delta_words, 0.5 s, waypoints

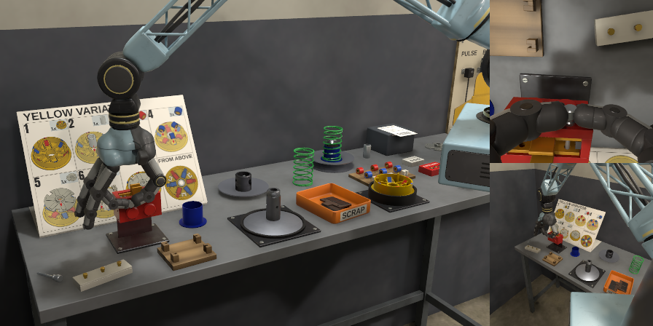R -241 457 1032, -1 100 3, -88 0 -48, 4, tips 0 -15 157, 30 95 176, 0 12 160, -30 98 175. Camera 568, 0 33 94, 100 0 0

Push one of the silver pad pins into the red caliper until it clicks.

R right 1 away 1 tipaway 0 close 4t500512493i500501500m500479487r500500500
